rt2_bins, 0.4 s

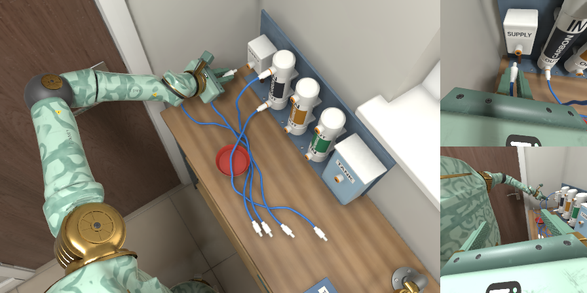R 310 -88 366, -21 98 -7, 98 21 3, 110. L 486 599 147, 78 23 -58, 11 -97 -23, 14. Base. Camera 248 21 1103, 12 37 -92, 90 -43 -6

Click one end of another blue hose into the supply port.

0 128 128 128 128 128 128 0 145 130 120 129 128 126 255 128 128 128
